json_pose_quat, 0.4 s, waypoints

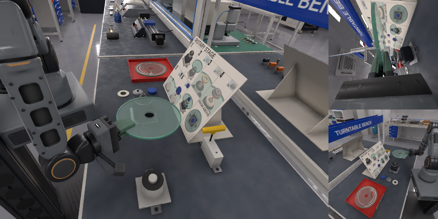R 207 -333 151, 99 12 -2, -2 -1 -100, 6. Base. Camera 51 -678 511, 50 60 -63, 80 -60 6
{"arm": {"position": [0.207, -0.333, 0.151], "rotation": [0.523, -0.535, 0.472, -0.466], "gripper": 0.006}, "base": [0.000, 0.000, 0.000]}

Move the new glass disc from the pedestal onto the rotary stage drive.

{"arm": {"position": [0.276, -0.227, 0.147], "rotation": [0.599, -0.602, 0.372, -0.375], "gripper": 0.000}}
